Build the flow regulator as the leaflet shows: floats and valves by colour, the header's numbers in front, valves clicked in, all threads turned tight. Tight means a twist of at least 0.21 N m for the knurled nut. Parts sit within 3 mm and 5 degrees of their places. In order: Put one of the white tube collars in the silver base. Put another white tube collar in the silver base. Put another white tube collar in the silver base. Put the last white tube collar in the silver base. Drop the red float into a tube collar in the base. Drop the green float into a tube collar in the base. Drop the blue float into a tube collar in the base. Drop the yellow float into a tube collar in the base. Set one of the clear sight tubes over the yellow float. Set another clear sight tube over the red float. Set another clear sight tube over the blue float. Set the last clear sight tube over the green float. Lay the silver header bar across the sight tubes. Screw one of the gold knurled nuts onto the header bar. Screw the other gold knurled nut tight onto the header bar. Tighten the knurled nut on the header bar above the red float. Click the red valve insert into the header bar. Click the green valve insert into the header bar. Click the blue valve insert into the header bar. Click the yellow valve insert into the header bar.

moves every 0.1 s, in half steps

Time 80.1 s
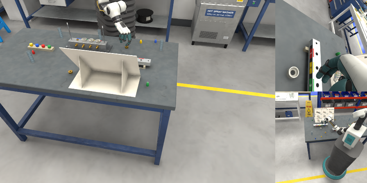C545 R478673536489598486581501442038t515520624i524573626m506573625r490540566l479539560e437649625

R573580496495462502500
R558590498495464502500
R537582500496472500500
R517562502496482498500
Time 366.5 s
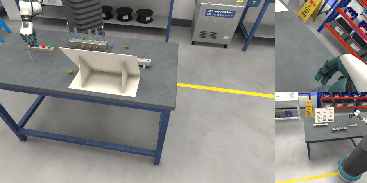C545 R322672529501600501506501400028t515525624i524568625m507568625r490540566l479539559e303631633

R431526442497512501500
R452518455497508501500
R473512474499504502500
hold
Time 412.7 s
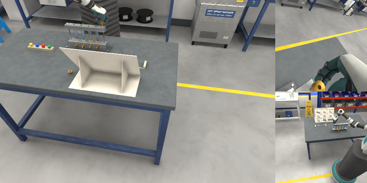C545 R435652567500600500594500535020t516529625i523564625m506564625r490543556l478542551e380624624

R500516504
R500510504
R500508504
R500506504
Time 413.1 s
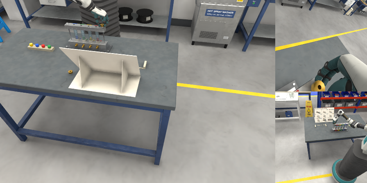C545 R435655567500600500594500535020t516529625i523564625m506564625r490543556l478542551e380625625

hold
R499498502t500512497m499494498
hold
Rt500513497i500493498
Rt500514496i499492498m500493498
Rt501516495i499491497m500492497
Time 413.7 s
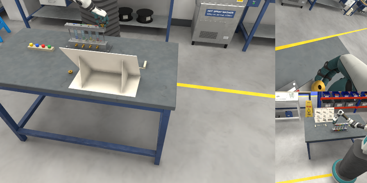C545 R436655567500600500594500535020t515529625i524564625m506564625r490543556l478542551e380625625

R500498504500510500500
R500498504500524500500
R498498504500550500500
R499498502500578500500
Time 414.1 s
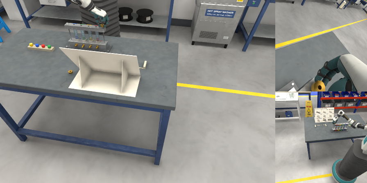C545 R436655567500600500597500525020t515529624i524564625m506564625r490543556l478542551e375627626

R498498504500598500500
R498498504498604499500
R500498504498606499500
R501498503500596500500
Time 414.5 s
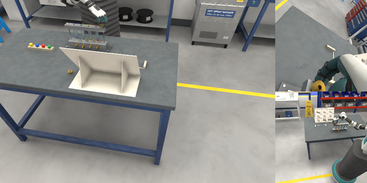C545 R435655567500600500592500462020t515529624i524564625m506564625r490543556l478542551e364635633

R504498502500580500500t501513497i499494499m500494498
R520498497499552502500t500505499i500498499m500498499
R539498492t500499500i500501500m500501500
R548498483t501499499i500505500m500504500
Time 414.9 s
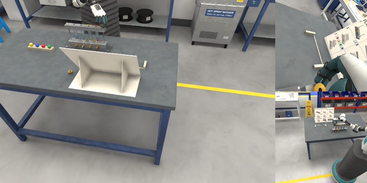C545 R438655567500600500565500424025t512523625i524562624m506563624r490543556l478542551e374642638

R545498472t503501499i500507501m500507501
R527498463t502505499i500507501m500507501r500498504l500499501
R507496454t499510498m500505500r500499503l501498505
R480496457t494511498i500503500r501497504l500499504
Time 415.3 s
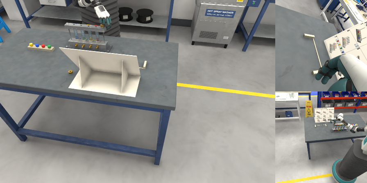C545 R444655561500600501565500424038t523517625i524570625m506571625r490541559l478541552e384640637

R455496471t491509498r500499505l500499503
R446498503t491502499i500501500m500501500l501498503
R455494532t496498500r500500504l501498503
R488494548t500496501
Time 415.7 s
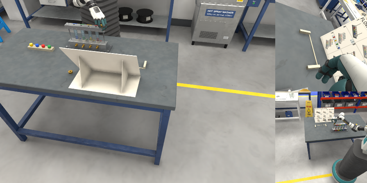C545 R436655558500600500565500424031t514526623i524572625m506572625r490540563l479539557e373638635

R516494545r500500502l500500502
R536496534t502497501
R541498520l500501501
R539498499t506502501l500501501
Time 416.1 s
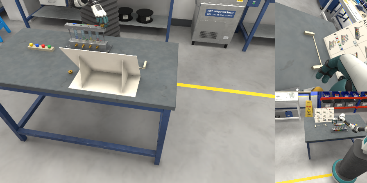C545 R439655566500600500565500424041t511516624i524572625m506572625r490540566l479538559e376642638

R534498480t506506500
R520498463t504510500
R503498456t500512499
R477496458t496512499
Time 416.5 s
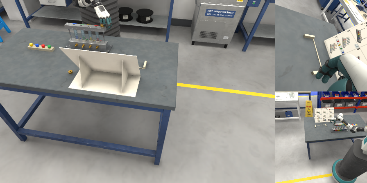C545 R444655561500600500565500424037t523520625i524572625m506572625r490540566l478539560e384640637

R455496471t493507499
R447498501t492501499
R458496532t496497500
R486494547t499495500
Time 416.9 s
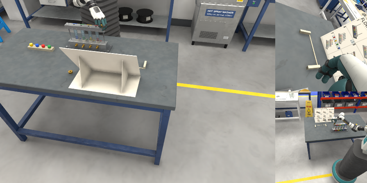C545 R436655558500600500565500424030t515527624i524572625m506572625r490540566l478539560e374639635

R514494546t500495501
R535496533
R542498519t503498501
R542498498t505502500
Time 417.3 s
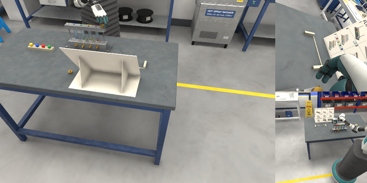C545 R439655566500600500565500424041t511516625i524572625m506572625r490540566l478539560e376642638

R536498481t506506500
R520498463t504509499
R502498455t500511499
R477496458t496510498
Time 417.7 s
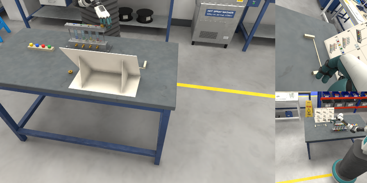C545 R444655562500600500565500424040t522518625i524572625m506572625r490540566l478539560e384640637

R455496471t493506499
R447498501t492501499
R458496532t496497500
R486494547t499496501
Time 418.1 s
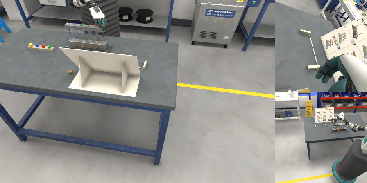C545 R435655559500600500565500424031t514526623i524572625m506572625r490540566l478539560e374639635

R514494546t500496501
R535496533t501497501
R542498519
R542498498t505502500
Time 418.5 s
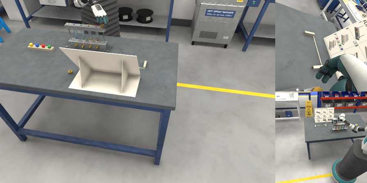C545 R438655566500600500565500424040t511517624i524572625m506572625r490540566l478539560e376642638

R536498481t506506500
R520498463t504509499
R503498454t500511499
R477496458t497510499
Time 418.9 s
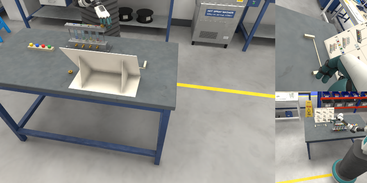C545 R444655561500600500565500424037t522521624i524572625m506572625r490540566l478539560e384640637

R455496471t493506499
R449498502t494501500
R458496532t496498500
R488494548t499496501
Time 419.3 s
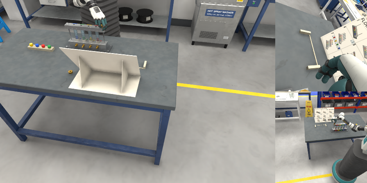C545 R435655559500600500565500424031t515526624i524572625m506572625r490540566l478539560e374639635

R514494546t500495501
R535496533
R542498519t503499500
R540498497t505502500
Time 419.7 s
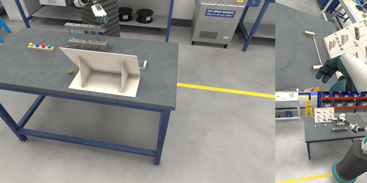C545 R439655566500600500565500424042t511516625i524572625m506572625r490540566l478539560e377642638

R536498481t506506499
R519498465t504509499
R503498456t500511499
R477496455t496510499
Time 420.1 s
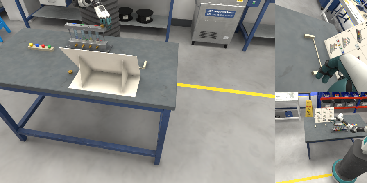C545 R444655561500600500565500424037t523520624i524572625m506572625r490540566l478539560e384640637

R454496468t493507499
R445496500t492501500
R453494531t497497500
R479496555t499495501
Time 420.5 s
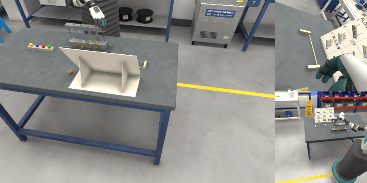C545 R435655559500600500565500424031t515526624i524572625m506572625r490540566l478539560e373638635

R503496561
R514498544
hold
hold
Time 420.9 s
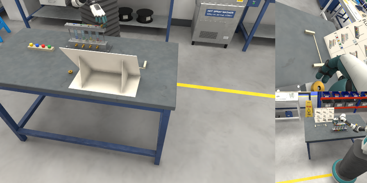C545 R436655567500600499565500424035t515522624i524572625m506572625r490540566l478539560e370641638

hold
R499496502
hold
hold
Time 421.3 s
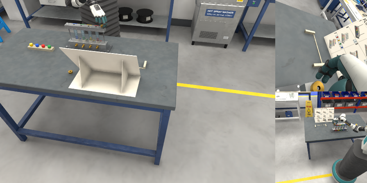C545 R435655567500600500565500424035t515522624i524572625m506572625r490540566l478539560e370641638

R500494504
hold
hold
hold
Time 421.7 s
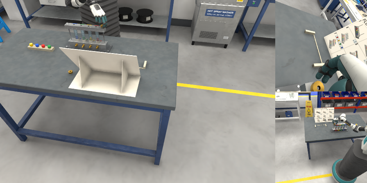C545 R435655567500600500565500424035t515522624i524572625m506572625r490540566l478539560e370641638

R522498498500494500500
R541498495500486500500
R550496491500480500500
R541496484498480499500
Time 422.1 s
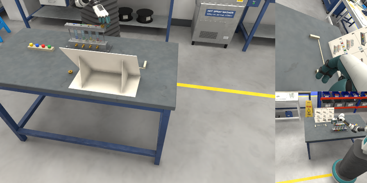C545 R442655566499600500572501431043t516514625i524572625m506572625r490540566l478539560e378641638

R525496470498480499500t501507499
R509498462498480499500t498510499
R485498460500480500500t495510498
R464498466500480500500t491507499
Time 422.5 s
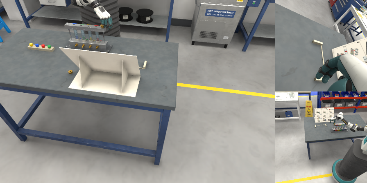C545 R444655559500600501580500441031t518526623i524572625m506572625r490540566l478539560e382637634

R453498495498480499500t492501499
R457496524498480499500t497498500
R479494548498478499500t501496501
R503494552500480500500t502496501
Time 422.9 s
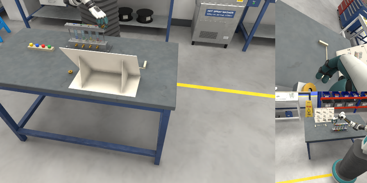C545 R437655562500600500587500451033t513524623i524572625m506572625r490540566l478539560e370635632

R522496544500480500500
R532498533502480501500t503499500
R539498517502480501500t505502500
R542498502501480498500t505505500
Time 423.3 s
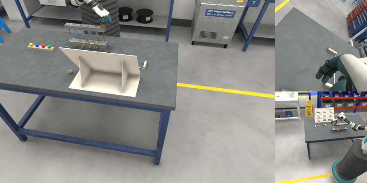C545 R442655569500600500594500465043t516514625i524572625m506572625r490540566l478539560e372636633

R536498483501480498500t503509500
R526498469500480500500t499511499
R504498459500480500500t495510499
R482498458498480499500t492505499
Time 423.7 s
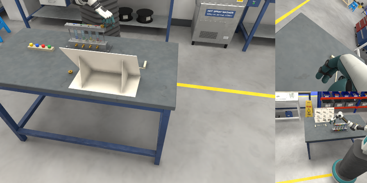C545 R446655563500600501598500478031t518527624i524572625m506572625r490540566l478539560e382633631

R460498481498480499500t495501500
R452496508498480499500t497497500
R463496534499480502500t500496500
R484494546500480500500t501496500
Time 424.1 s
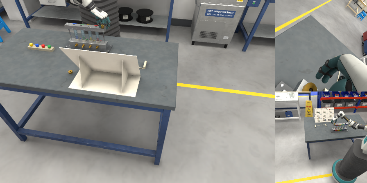C545 R438656564500600499600500491034t513523624i524572625m506572625r490540566l478539560e375630628

R505496549500480500500t502497501
R517498544502480501500
R528498531502480501500t504502500
R539496517501480498500t504505500
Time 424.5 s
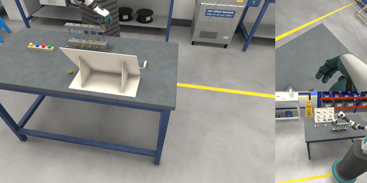C545 R441656571500600500600501505043t516514625i524572625m506572625r490540566l478539560e374632630

R547498498501482498500t502508499
R545498484500482500500t499510499
R526498464500480500500t495510499
R497498451500480500500t492506499
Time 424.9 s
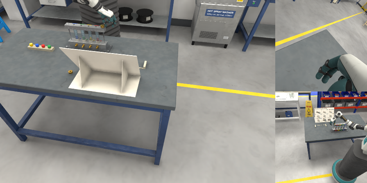C545 R447656567500600500598500518032t517525624i524572625m506572625r490540566l478539560e387629628

R467498461500480500500t496500500
R447494485498480499500t498497500
R443494517498480499500
R451494535500480500500t500497500
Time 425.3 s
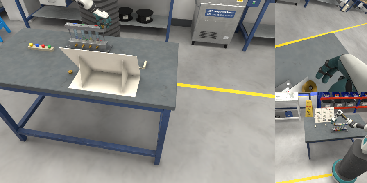C545 R438656565500600500595500531035t515523624i524572625m506572625r490540566l478539560e385624624

R471496532
hold
R500498504500500500500
hold
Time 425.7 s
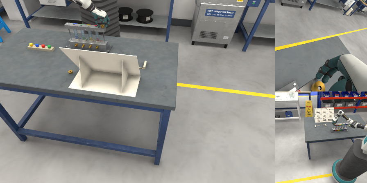C545 R436656567500600500594500535035t515522624i524572625m506572625r490540566l478539560e380625625

hold
R498474504
R499450502500504500500
R497422494500514500500
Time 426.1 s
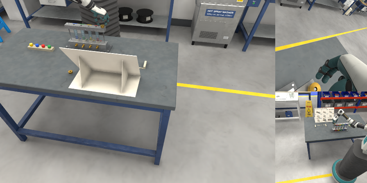C545 R436650567500600500594500533035t515522624i524572625m506572625r490540566l478539560e380624624

R493408485500526500500
R489404471500536500500
R486412458500540500500
R486426447500542500500t501505500i500497500m500498500l501500499
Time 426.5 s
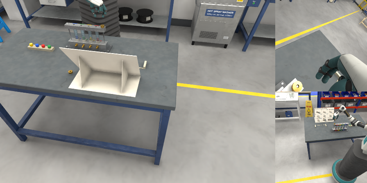C545 R433633560500600500600500510035t515522624i524572625m506572625r490540566l478539560e379618621

R489438437500540500500t500502500i500498500l501500500
R488450425499540502500t501505499i499497499r500500499l500500499
R490460417497538501500t500499500i500499500m500501500r500500501l500500501
R493472425497532501500t500505500i500497500m500498500r500500499l500500499
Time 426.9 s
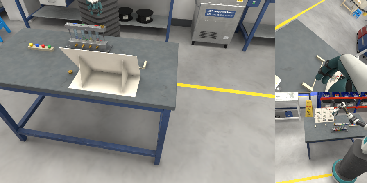C545 R431625544500600501599500483030t515525624i524569625m506571625r490540566l479539559e387607617

R493482442497522501500t501510498i500495499m500495498r500500497l500500498
R496492470t500498500i500501500m500499500r500501500l501500500
R498496492r500500501l500500501
Rt499492502r500500502
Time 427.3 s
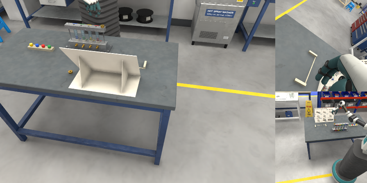C545 R430623538500600500597500476029t515526624i524569625m506569625r490540566l479539559e392599616

hold
R500496504500500500500
hold
hold
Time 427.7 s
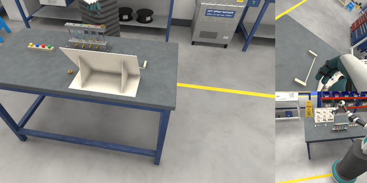C545 R430623538500600500597500476031t515523625i524569625m506570625r490540566l478539559e393598615

hold
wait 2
R498498508
hold
hold
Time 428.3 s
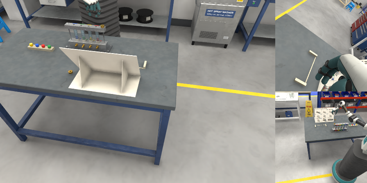C545 R430624538500600500597500476031t515523625i524569625m506570625r490540566l478539559e392599616

hold
B500499501
B504492507
R497496505 B510479517
B516465528
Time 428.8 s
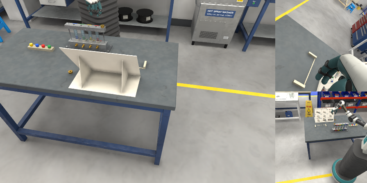C545 R433623538500600499597500478031t515523625i524569625m506570625r490540566l478539559e394599611

B521456536
B524451539
B523453538
B519460533
